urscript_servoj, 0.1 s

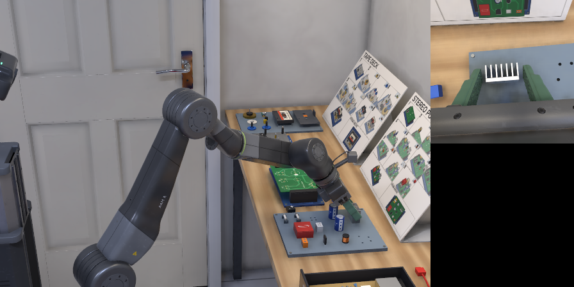R joints -27 41 73 -27 35 -135, 727 212 842, 60 0 -80, 0 -100 0, 56. Torso joints 249. Base. Camera 201 -1219 1728, 9 90 -42, 99 -11 -1
servoj([-0.4631, 0.7165, 1.2706, -0.4734, 0.6127, -2.3558])
rq_move(124)
set_torso([0.249])
set_base([0.000, 0.000, 0.0000])

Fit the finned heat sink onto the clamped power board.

servoj([-0.4645, 0.7173, 1.2721, -0.4762, 0.6120, -2.3522])
rq_move(217)
set_base([0.000, 0.000, -0.0001])
